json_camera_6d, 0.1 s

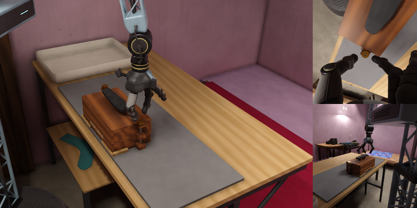R -62 30 1353, -3 86 51, 53 -42 74, 39, tips 0 -32 176, 30 124 157, 0 30 178, -30 124 157. Camera 891, 2 -86 -51
{"arm": {"position": [-0.062, 0.030, 1.353], "rotation": [-0.850, -0.288, 0.442, 0.526, -0.418, 0.740], "gripper": 0.039, "thumb": [0.000, -0.032, 0.176], "index": [0.030, 0.124, 0.157], "middle": [0.000, 0.030, 0.178], "ring": [-0.030, 0.124, 0.157]}}

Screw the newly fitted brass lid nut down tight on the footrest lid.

{"arm": {"position": [-0.060, 0.048, 1.365], "rotation": [-0.850, -0.282, 0.445, 0.527, -0.438, 0.728], "gripper": 0.040, "thumb": [0.000, -0.033, 0.176], "index": [0.030, 0.124, 0.158], "middle": [0.000, 0.030, 0.178], "ring": [-0.030, 0.125, 0.157]}}
